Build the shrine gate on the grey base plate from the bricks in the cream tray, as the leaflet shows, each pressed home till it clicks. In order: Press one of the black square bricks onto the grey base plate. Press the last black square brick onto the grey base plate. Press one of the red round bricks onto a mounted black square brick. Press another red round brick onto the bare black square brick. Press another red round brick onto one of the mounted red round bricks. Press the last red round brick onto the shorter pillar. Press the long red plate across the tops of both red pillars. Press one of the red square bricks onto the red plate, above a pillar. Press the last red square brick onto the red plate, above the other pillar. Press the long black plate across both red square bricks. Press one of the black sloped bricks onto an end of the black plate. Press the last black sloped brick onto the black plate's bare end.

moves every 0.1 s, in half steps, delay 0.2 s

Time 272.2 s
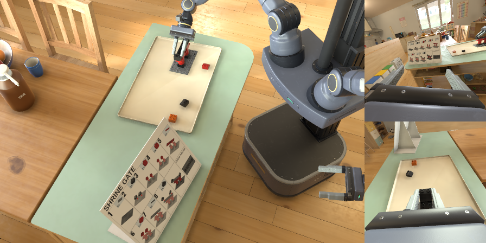C556 R472844576473557423406500533031e552781654 L594808394403516518523533592110e653741436

hold
hold
hold
hold
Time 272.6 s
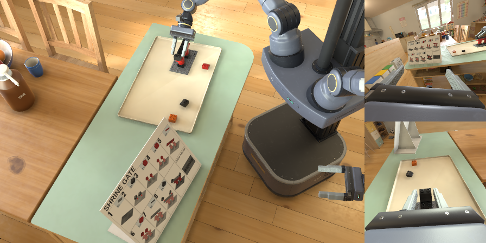C556 R472844576473557422406500533041e553781655 L594808394403516518523533592110e652740436

hold
R497480495500504500500
R489464485500510500500
R470470459500524500500
R452490435502540500500
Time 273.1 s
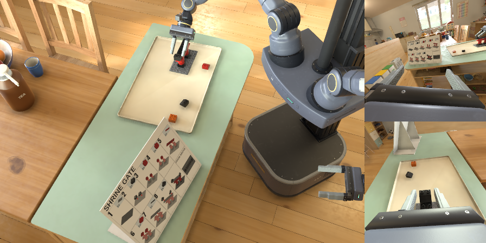C556 R472843575472557423406500534046e553780654 L594808394403516518523533592110e652740436

R445508421502552498500
R448518416500558498500
R459520422500558500500
R467518432500558502500
